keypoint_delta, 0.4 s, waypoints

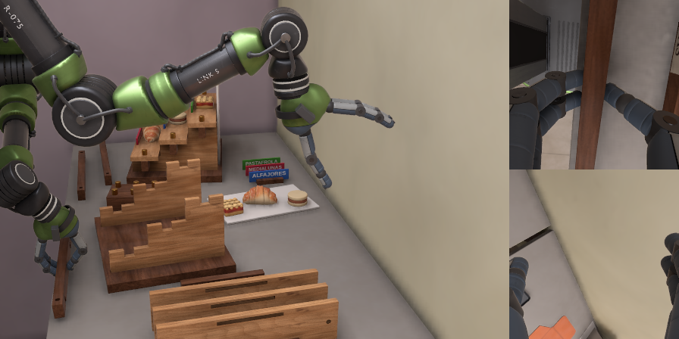R 169 381 1048, 76 65 1, 65 -76 1, 126, tips 0 -75 146, 12 74 147, -12 74 147. L -421 720 1250, -5 98 20, 97 0 23, 14, tips 0 15 144, 12 -16 147, -12 -16 147. Base. Camera 753, 0 37 93, 100 0 0

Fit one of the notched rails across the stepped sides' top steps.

R500500500i500500500m500500500 L509456505486500497513500503t500479490i500518493m500518493 B500500500
